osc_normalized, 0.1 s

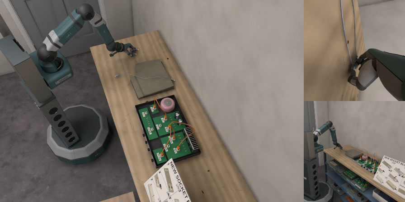R 637 -109 7, 38 -58 -72, 83 56 -1, 1, tips 18 34 107, 19 57 108, 7 44 69. Base. Camera -188 -1208 1410, 37 41 -83, 74 -67 0

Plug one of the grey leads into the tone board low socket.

[0.000, 0.000, 0.061, 0.000, 0.000, 0.000, 1.00, -0.006, -0.025, 0.013, -0.006, 0.024, 0.013, 0.000, 0.000, 0.000, 0.000, 0.000, 0.000]
